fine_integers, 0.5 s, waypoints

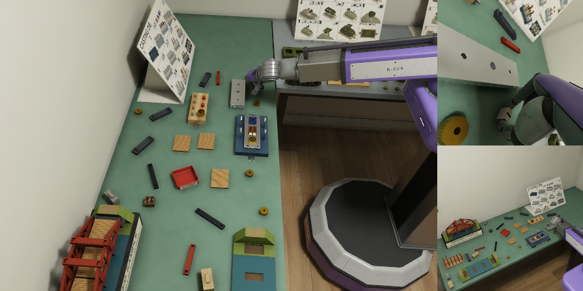R 631 -261 21, -29 -28 -92, 69 -73 0, 6, tips 15 33 122, 15 71 123, 6 36 87, -8 31 78, -18 32 71. Base. Camera 746 916 975, 2 -66 -75, -100 -6 2
63147,-26052,2051,27268,10843,-5728,603,1488,3287,12176,1501,7128,12255,631,3650,8717,-834,3121,7839,-1840,3244,7061,0,0,0

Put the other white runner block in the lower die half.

63146,-26055,2049,27254,10885,-5701,405,1494,3781,12179,1509,7627,12256,628,3646,8705,-841,3083,7747,-1755,3211,6929,66,20,-1
